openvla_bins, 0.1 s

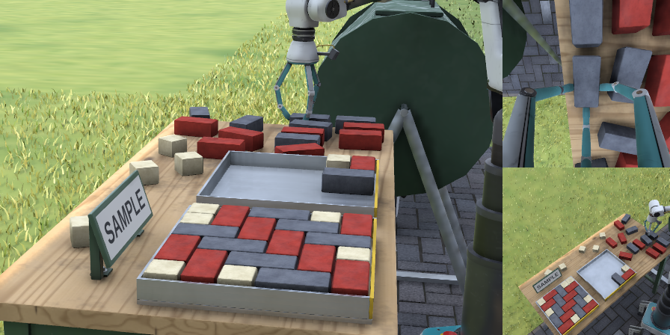R 131 -134 2221, -2 96 28, -65 20 -73, 51, tips 0 -33 198, 28 18 199, -26 15 198. Base. Camera 518, 2 -96 -28

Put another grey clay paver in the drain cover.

128 127 127 128 128 128 51 128 128 128 129 127 128 128 128 128 128 128 128
